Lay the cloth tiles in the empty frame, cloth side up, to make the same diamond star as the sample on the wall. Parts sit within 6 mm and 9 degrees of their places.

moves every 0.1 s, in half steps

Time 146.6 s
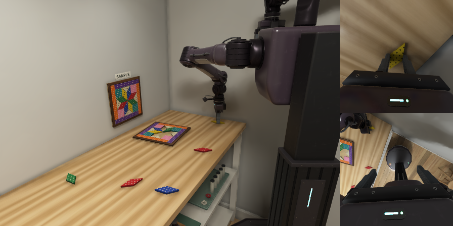C520 R620521519500600500600500492110e690449476 L574634568500600500513500599034e525526527

hold
hold
L500490497
L497476500500498500500
L481468506500494500500
L458472513500486500500
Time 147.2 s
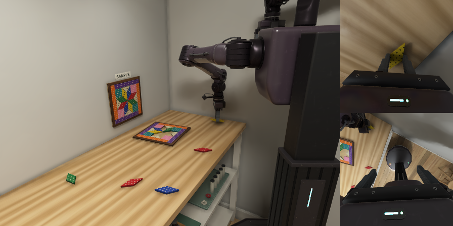C520 R620521519500600500600500492110e690449476 L572630569500600500511500599034e523525526

L434478522500480500500
L410482532500474500500e473488479
L399488534500470500500e477490483
L395494535501468501500
L403498533501470501500
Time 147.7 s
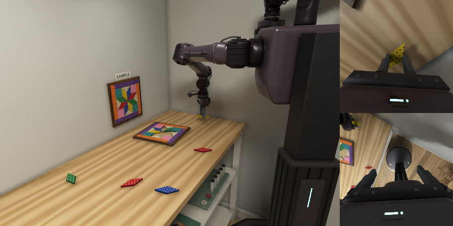C520 R620521519500600500600500492110e690448476 L547626578500600500486500599034e516522520

L416498527501476501500
L438498521501482501500
L460498512500486500500
L478498506
L493496501501498501500
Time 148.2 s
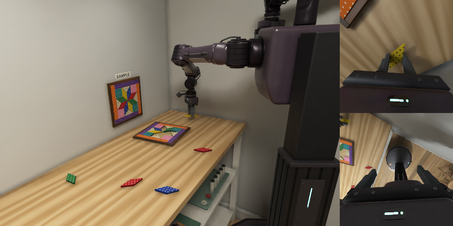C520 R620521519500600500600500492110e690448476 L532627583501600500470501596034e514523519

hold
hold
hold
B498502500
B490506500
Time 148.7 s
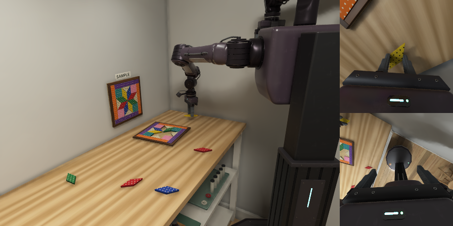C520 R620521519500600500600500492110e690448476 L531626583500600500470500595034e514523518

B478513499
B466519499
B457525500
B451529500
B448531500
